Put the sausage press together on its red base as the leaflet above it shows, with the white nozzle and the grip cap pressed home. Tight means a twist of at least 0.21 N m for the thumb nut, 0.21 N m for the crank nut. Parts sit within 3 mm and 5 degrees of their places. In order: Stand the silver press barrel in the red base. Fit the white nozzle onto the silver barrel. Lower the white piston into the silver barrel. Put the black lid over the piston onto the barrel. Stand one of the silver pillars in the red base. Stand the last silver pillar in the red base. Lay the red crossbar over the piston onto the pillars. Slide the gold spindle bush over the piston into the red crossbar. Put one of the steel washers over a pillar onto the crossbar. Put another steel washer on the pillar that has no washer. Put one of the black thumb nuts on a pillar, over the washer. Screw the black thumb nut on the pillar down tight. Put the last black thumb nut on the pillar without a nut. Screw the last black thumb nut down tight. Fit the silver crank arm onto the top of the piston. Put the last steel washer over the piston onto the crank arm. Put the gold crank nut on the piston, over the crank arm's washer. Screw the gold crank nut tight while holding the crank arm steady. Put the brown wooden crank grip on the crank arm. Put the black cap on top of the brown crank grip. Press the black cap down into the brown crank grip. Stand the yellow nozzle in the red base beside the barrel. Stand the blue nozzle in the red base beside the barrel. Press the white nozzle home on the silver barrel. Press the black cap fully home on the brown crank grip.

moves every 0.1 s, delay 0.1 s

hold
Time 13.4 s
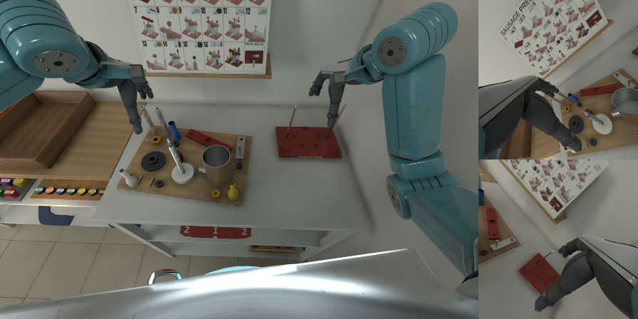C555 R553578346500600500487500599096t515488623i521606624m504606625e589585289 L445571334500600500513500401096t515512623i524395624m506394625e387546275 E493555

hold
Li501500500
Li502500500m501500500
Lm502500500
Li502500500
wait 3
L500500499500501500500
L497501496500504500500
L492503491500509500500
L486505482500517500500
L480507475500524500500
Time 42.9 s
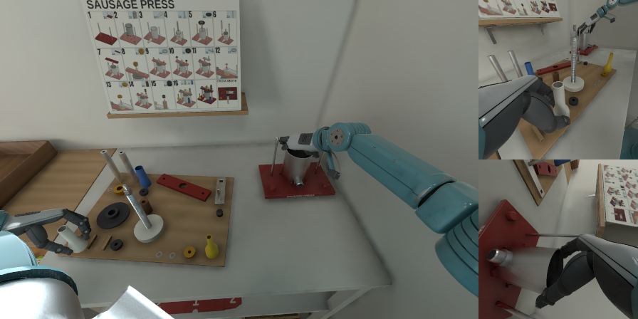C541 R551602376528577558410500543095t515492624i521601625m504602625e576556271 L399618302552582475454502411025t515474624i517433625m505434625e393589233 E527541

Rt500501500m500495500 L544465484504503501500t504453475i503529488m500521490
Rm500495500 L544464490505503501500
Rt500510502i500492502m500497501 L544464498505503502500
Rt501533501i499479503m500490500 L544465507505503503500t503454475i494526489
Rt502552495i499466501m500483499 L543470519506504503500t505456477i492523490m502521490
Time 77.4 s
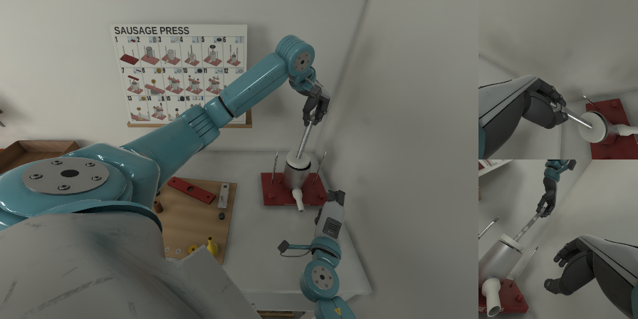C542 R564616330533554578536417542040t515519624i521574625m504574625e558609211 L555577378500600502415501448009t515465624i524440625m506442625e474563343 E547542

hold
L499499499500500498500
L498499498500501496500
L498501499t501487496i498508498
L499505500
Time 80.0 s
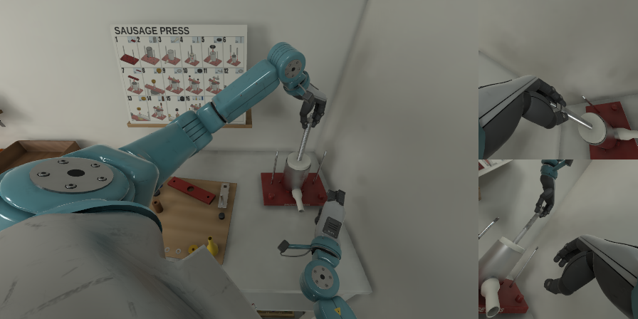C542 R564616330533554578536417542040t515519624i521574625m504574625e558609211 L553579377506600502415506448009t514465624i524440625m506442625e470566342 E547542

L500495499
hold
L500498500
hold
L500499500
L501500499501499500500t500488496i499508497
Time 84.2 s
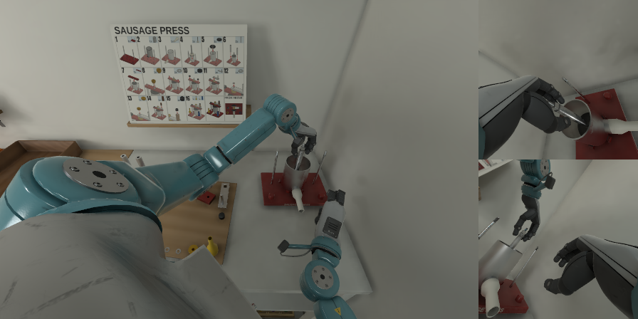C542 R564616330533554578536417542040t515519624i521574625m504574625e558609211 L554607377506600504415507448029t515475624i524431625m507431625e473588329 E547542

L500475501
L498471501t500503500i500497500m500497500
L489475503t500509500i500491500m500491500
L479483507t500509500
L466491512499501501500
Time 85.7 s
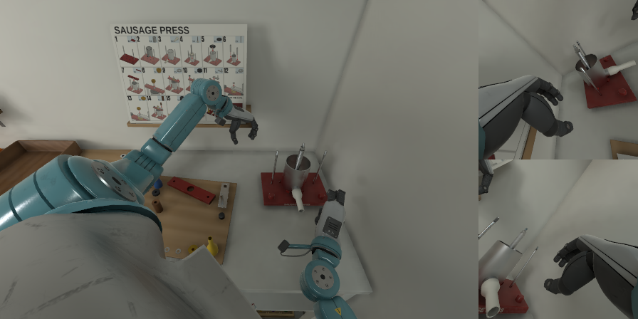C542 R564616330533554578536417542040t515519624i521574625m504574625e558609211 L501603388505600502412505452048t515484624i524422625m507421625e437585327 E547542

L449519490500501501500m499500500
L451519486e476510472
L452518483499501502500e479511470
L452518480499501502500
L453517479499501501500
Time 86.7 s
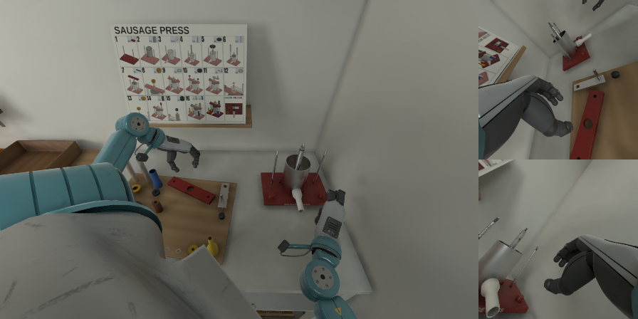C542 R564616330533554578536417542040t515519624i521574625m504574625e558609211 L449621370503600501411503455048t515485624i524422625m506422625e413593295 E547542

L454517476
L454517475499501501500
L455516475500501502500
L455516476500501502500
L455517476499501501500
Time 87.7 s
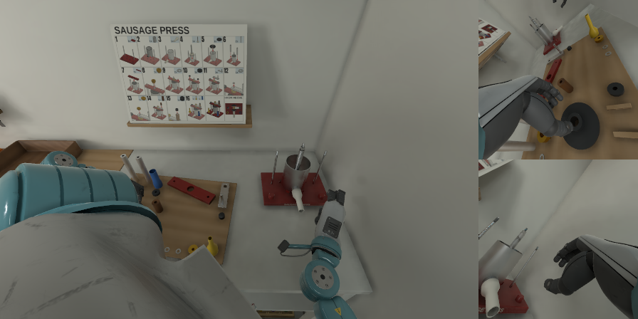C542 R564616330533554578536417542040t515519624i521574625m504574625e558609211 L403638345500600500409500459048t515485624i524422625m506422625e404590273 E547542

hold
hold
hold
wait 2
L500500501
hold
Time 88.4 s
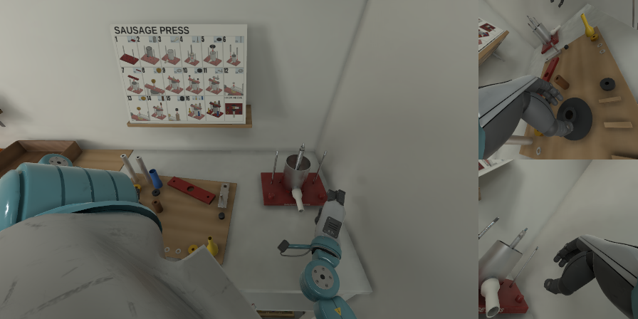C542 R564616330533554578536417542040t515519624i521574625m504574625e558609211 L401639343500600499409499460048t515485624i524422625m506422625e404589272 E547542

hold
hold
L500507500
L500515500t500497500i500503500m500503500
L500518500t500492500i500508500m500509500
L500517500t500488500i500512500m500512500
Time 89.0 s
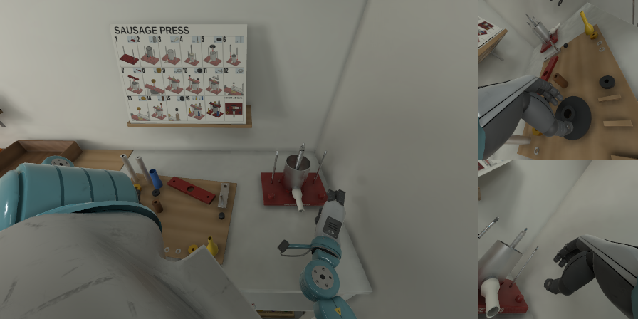C542 R564616330533554578536417542040t515519624i521574625m504574625e558609211 L401642343500600499409499459047t515484624i524422625m506422625e404590273 E547542

L500510500t500489500i500512500m500512500
L500504500t500490500m500505500
Lt501497499i499501499m500502499
L500501500t502486496i498505498m500505497
Lt503477492i498510496m500510495
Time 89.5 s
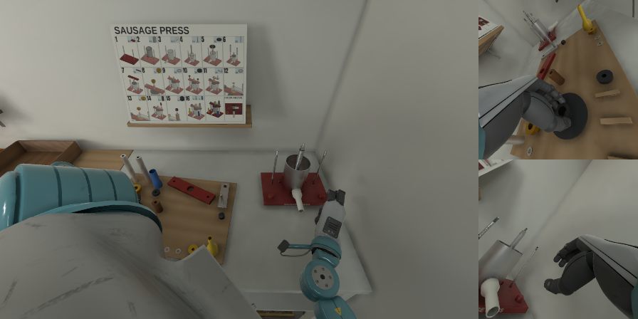C542 R564616330533554578536417542040t515519624i521574625m504574625e558609211 L401647344500600500409500460029t514476625i524433626m506432626e405591274 E547542

L500500500t503475492i498512497m500511495
L500495500t502475492i499514496m500513495
L500491500
L500488500t502476492m499512496
L500488500
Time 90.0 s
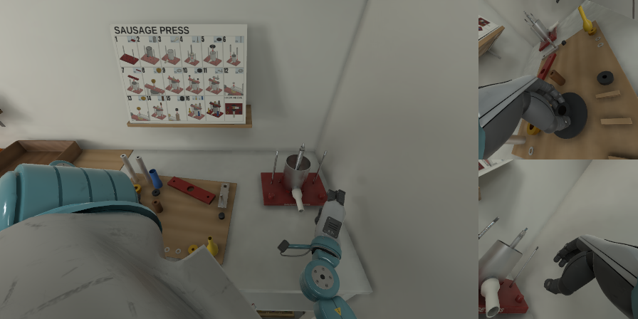C542 R564616330533554578536417542040t515519624i521574625m504574625e558609211 L401645343500600499409499459026t515474624i525433625m507433625e405591273 E547542

L500492500
hold
hold
hold
L504493502500501500500
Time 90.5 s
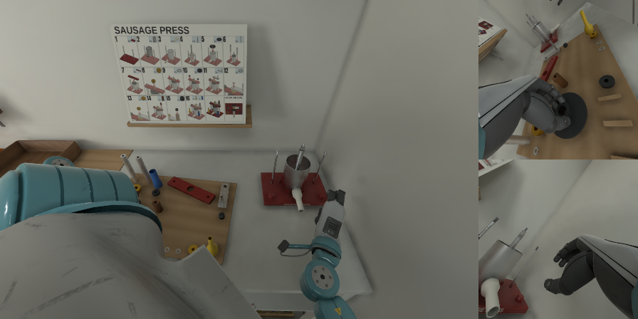C542 R564616330533554578536417542040t515519624i521574625m504574625e558609211 L401642343500600499409499459026t515474624i525433625m506433625e404590273 E547542

L510485504500502500500
L521475508500504500500
L532469510500505500500
L541469511500506500500
L547473511500506499500
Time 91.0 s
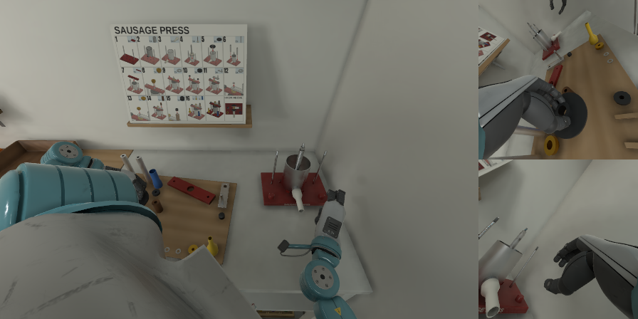C542 R564616330533554578536417542040t515519624i521574625m504574625e558609211 L411631347499600500406499465026t515474624i525433625m506433625e403589274 E547542

L550477512500506499500
L552480511500506500500e507505519
L553482511500506500500
L553483510500506499500
L552483511500506499500
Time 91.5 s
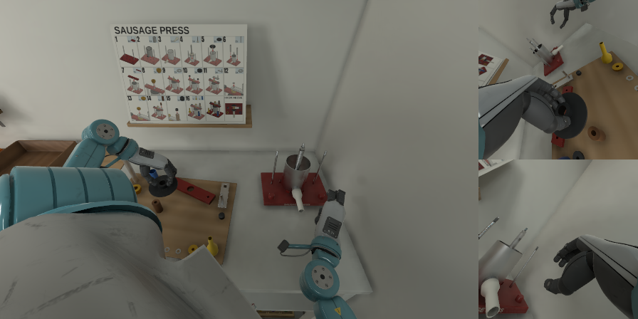C542 R564616330533554578536417542040t515519624i521574625m504574625e558609211 L439619353499600500403499476026t515474624i525433625m506433625e406590283 E547542

L552483511500506499500
L553483511500506499500
L553483511500506499500
L553483511500506499500
L553482511500506499500
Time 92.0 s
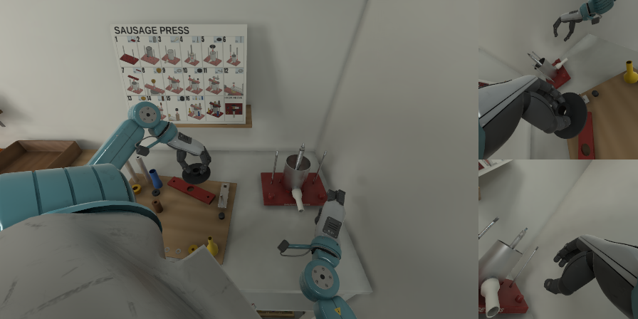C542 R564616330533554578536417542040t515519624i521574625m504574625e558609211 L467610359499600499401499487026t515474624i525433625m506433625e410588300 E547542

L553482511500506499500
L553483511500506499500
L553483511500506499500
L552482511500506499500e533484537
L552482511500506499500e541490533
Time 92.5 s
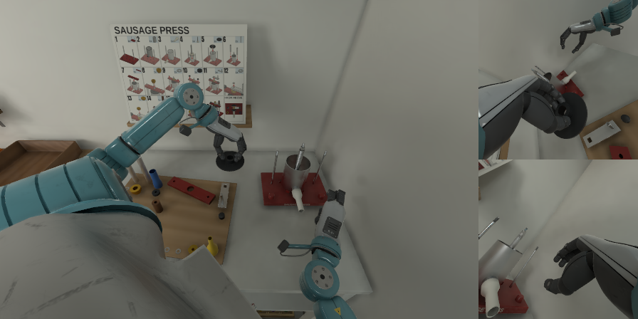C542 R564616330533554578536417542040t515519624i521574625m504574625e558609211 L495601365499600499400499498026t515474624i525433625m506433625e420579322 E547542

L553483512500506499500e549495529
L555484512500506499500
L555484511500505499500
L555485511501505499500
L554486511501506499500
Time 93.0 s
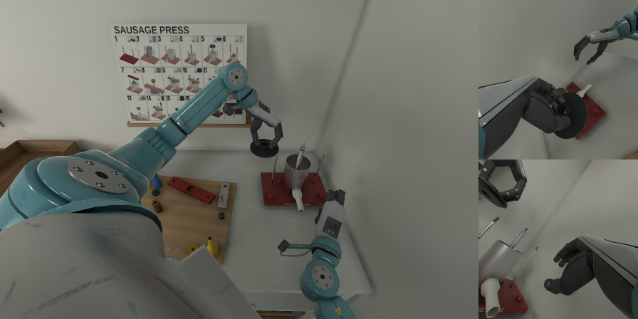C542 R564616330533554578536417542040t515519624i521574625m504574625e558609211 L523593372499600498400499508026t515474624i525433625m506433625e447575337 E547542

L555487511500506499500
L554490510500505499500
L547495509501505499500
L538500507501504500500
L522505504
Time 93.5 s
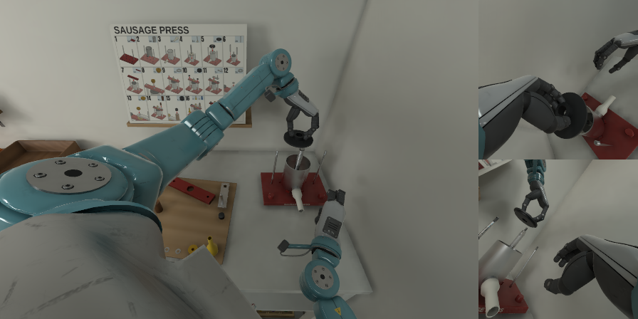C542 R564616330533554578536417542040t515519624i521574625m504574625e558609211 L550588377499600498402499519026t515474624i525433625m506433625e476565341 E547542

L509508502
L502506501
hold
hold
L500500500
L500501501500500499500
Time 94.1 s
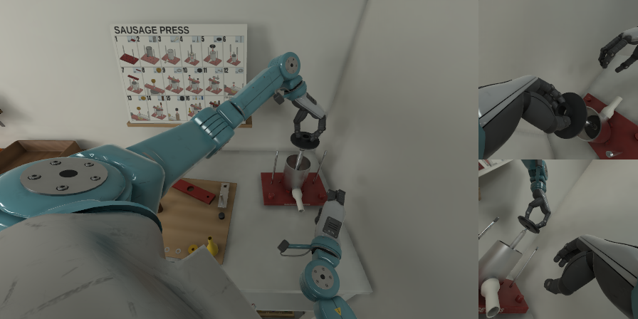C542 R564616330533554578536417542040t515519624i521574625m504574625e558609211 L554590378499600499402499519026t515474624i525433625m506433625e483563340 E547542

L500504501500501499500
L500509500499501499500
L500515500
L500519500
L500517500
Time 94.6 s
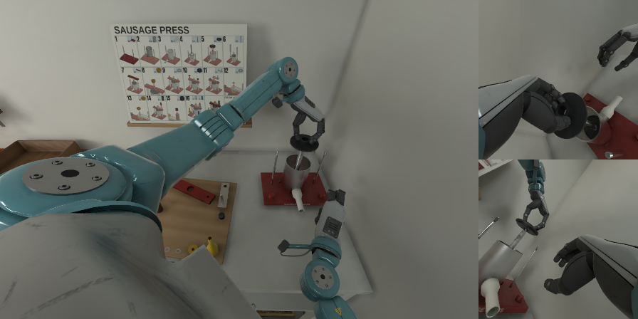C542 R564616330533554578536417542040t515519624i521574625m504574625e558609211 L554594378500600498402501520026t515474624i525433625m506433625e483565340 E547542

L500512500
L500505500
hold
hold
L500506500
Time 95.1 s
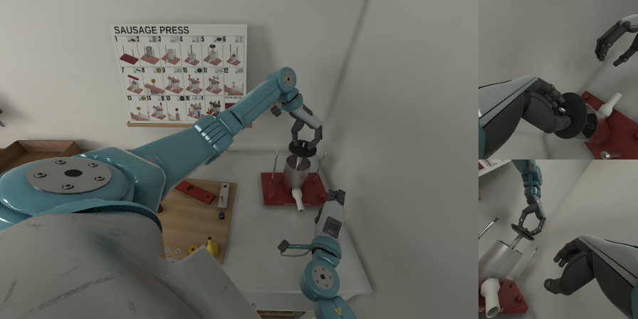C542 R564616330533554578536417542040t515519624i521574625m504574625e558609211 L554599378500600498402501520026t515474624i525433625m506433625e482567339 E547542

L500514500
L500524500
L499529499
L499525499500500501500
L500517500
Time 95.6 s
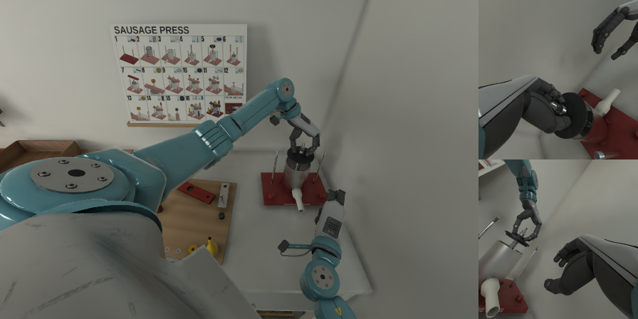C542 R564616330533554578536417542040t515519624i521574625m504574625e558609211 L554608378500600498402501520026t515474624i525433625m506433625e482571338 E547542

L501511500
L500509500
hold
Lt501476492i497514496m500511496
hold
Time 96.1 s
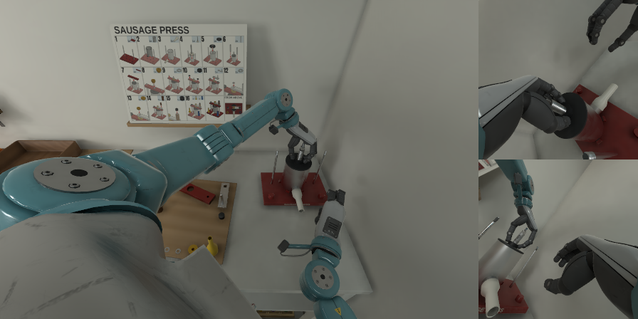C542 R564616330533554578536417542040t515519624i521574625m504574625e558609211 L554615378499600498402500520026t515474624i525433625m506433625e483572337 E547542

hold
L500501500
L500502500t502482495i498511497m500509497
L500502500t500494499i499504499m500503499
L500502500t500501500i500499500m500499500
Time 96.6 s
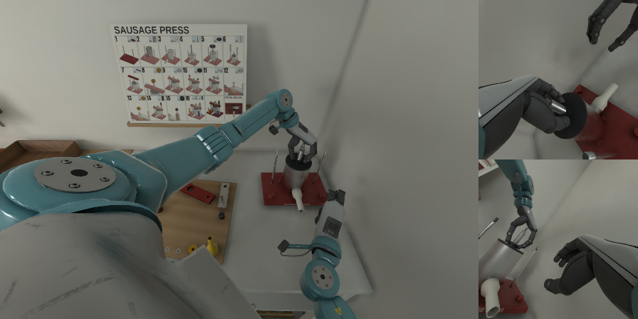C542 R564616330533554578536417542040t515519624i521574625m504574625e558609211 L554615378499600498402500520026t514474624i524433625m506433625e483572337 E547542

Lt500501500i500498500
Lt500501500i500498500m500498500
Lt500502500i500498500m500498500
Lt500505500i500495500m500493500
Lt501510500i500492500m500489500
Lt501510500m500488500
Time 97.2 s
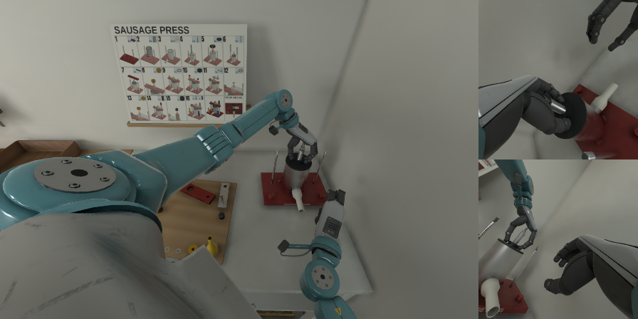C542 R564616330533554578536417542040t515519624i521574625m504574625e558609211 L554615378499600498402500520036t514479624i524428625m506428625e483572337 E547542

L500501500t501508500m501491500
Lt501502500i500499500m501494500
L500495500t500498500
L500489500t500496500i500501500
L500485495501498500500t500494500i500505500m500507501
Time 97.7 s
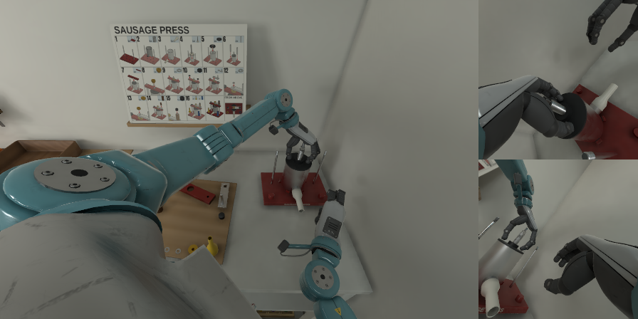C542 R564616330533554578536417542040t515519624i521574625m504574625e558609211 L554614378499600498402500520051t515486624i524422625m507417625e483572337 E547542

L500486489500497500500t500495500m500511500
L497490480500494500500t500496500i500505500m500511500
L493494471500490500500t500496500i500504500m500505500
L484498471500488500500m500503500
L475500479500489500500t500501500i500499500m499500500
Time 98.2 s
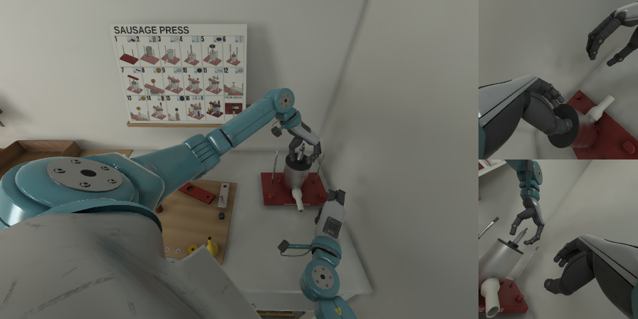C542 R564616330533554578536417542040t515519624i521574625m504574625e558609211 L552609368499600499400499509036t515479624i524429625m507428625e474578336 E547542

L464501490499489500500t500493499i500504499m499505499
L455500499499489500500t499500500i500501500m500501500
L449500506500490500500t500495500i500502500m500502500
L447500509500491500500t500501501i500499501m500499501
L447500510499492500500
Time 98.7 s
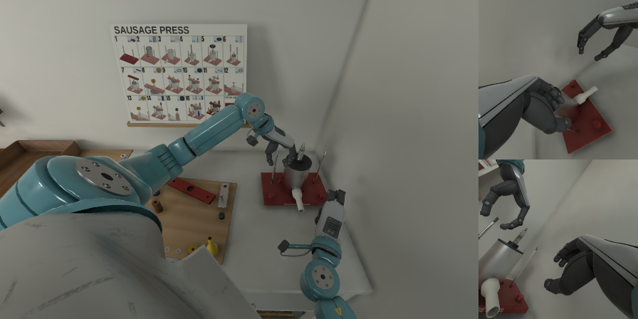C542 R564616330533554578536417542040t515519624i521574625m504574625e558609211 L530609366500600499401500489030t515476624i524431625m506431625e450583333 E547542

L447500511500492500500t500501500i500499500m500499500
L447501510500492501500
L446501508500492501500
L446501507500491500500
L446501507500491500500
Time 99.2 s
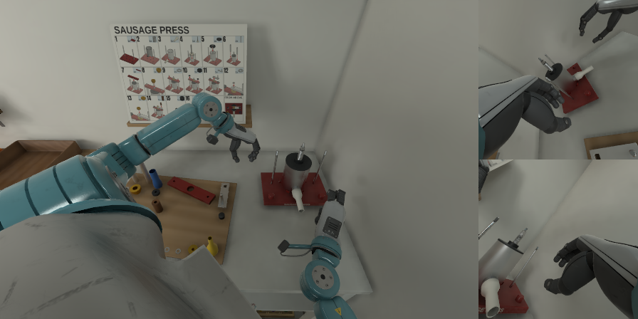C542 R564616330533554578536417542040t515519624i521574625m504574625e558609211 L501609370500600499404500474032t515476624i524430625m506430625e424578326 E547542

L446501506500491501500e474504473
L446501506500491501500
L446502506499491501500
L445502505499491501500
L445502505500491501500
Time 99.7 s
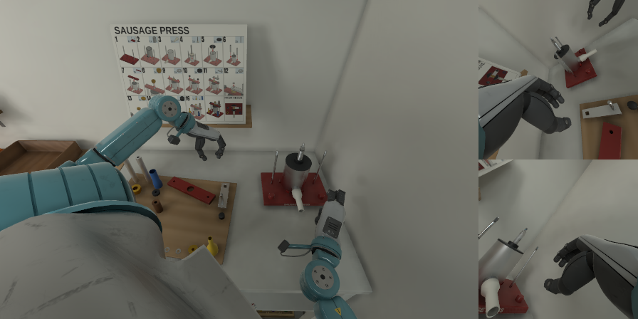C542 R564616330533554578536417542040t515519624i521574625m504574625e558609211 L473609373501600499409501458032t515476624i524430625m506430625e410579312 E547542

L445502506500490501500
L446502506500490501500
L446503506499491501500
L446503505499491501500
L446502506500491501500
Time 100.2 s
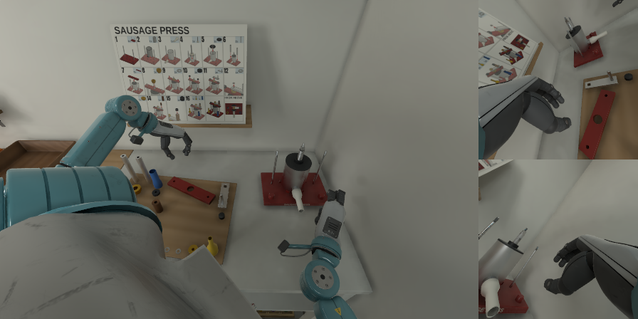C542 R564616330533554578536417542040t515519624i521574625m504574625e558609211 L447609376501600500417500445032t515476624i524430625m506430625e405582300 E547542

L446502506500491501500
L446502506500491501500
L448503506500491501500
L451504506500492501500
L462503505500493501500
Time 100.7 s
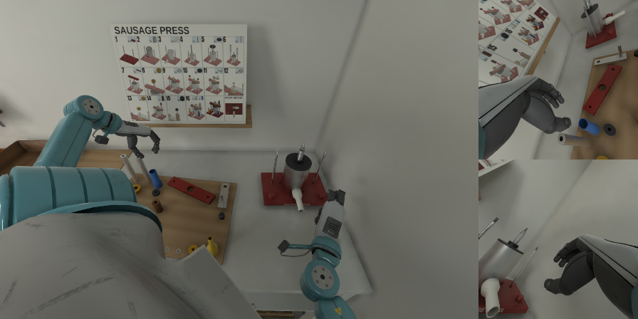C542 R564616330533554578536417542040t515519624i521574625m504574625e558609211 L415611379500600499428500430032t515476624i524430625m506430625e402580297 E547542

L475502504500495501500
L488501502
L496500501
hold
hold
L500506500
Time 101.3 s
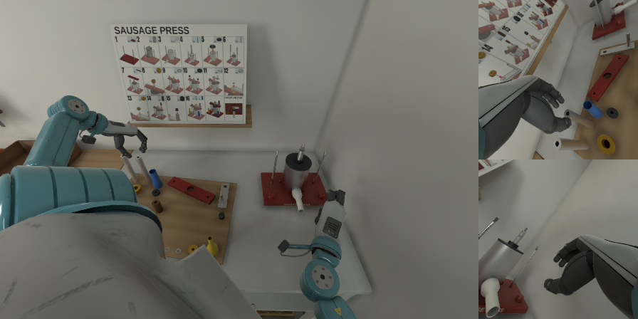C542 R564616330533554578536417542040t515519624i521574625m504574625e558609211 L406611380500600499432499427032t515476624i524430625m506430625e401578298 E547542

L500513500
L500520500
L501524500t500497500i500502500m500502500
L500521500t500492500i500508500m500508500
L500515500t500488500i500511500m500512500
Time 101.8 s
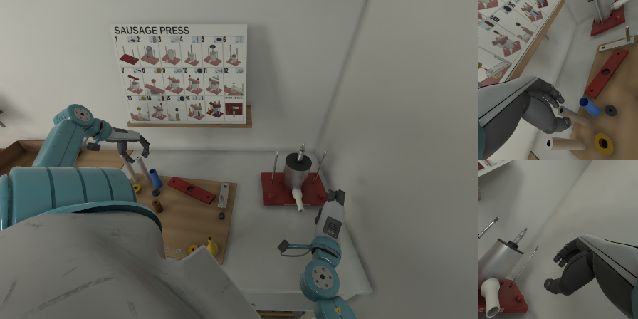C542 R564616330533554578536417542040t515519624i521574625m504574625e558609211 L406619380500600499432499426031t515476624i524430625m506430625e403581297 E547542

Lt500497500i500504500m500503500
L500502500t500495499i500502499m500502499
Lt501492498i499502499m500502499
Lt501489497i499505499m500505498
hold
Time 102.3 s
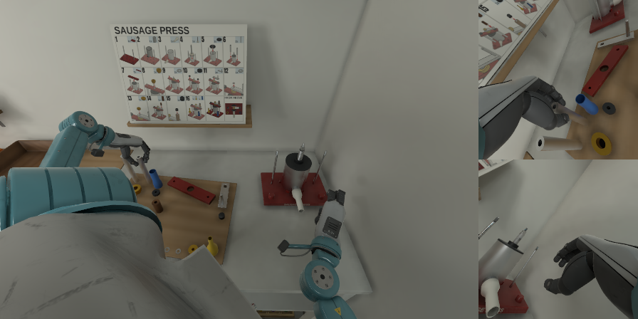C542 R564616330533554578536417542040t515519624i521574625m504574625e558609211 L406623380499600499432499426016t515468624i524438625m506437625e403582297 E547542

L500499500m500505498
L500493500
L500486500
L500482500
L500483500
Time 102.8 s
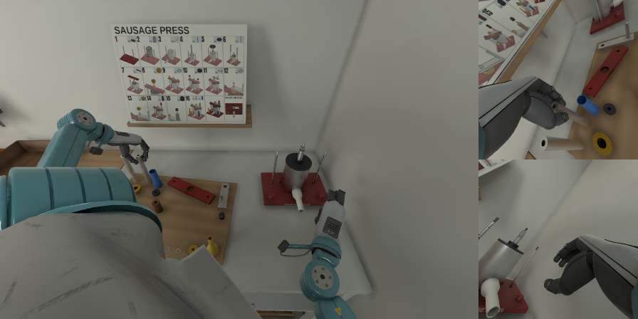C542 R564616330533554578536417542040t515519624i521574625m504574625e558609211 L406620380499600500432499427012t516466624i524439625m506438625e403581297 E547542

L500489500
hold
L500499500
hold
hold
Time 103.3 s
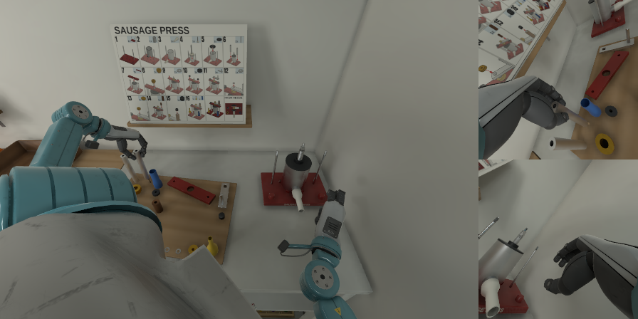C542 R564616330533554578536417542040t515519624i521574625m504574625e558609211 L406616380499600499432499427012t516466624i524439625m506438625e402580297 E547542

Le505506502
Le511512505
Le516515508
Le517515509
Le517514510
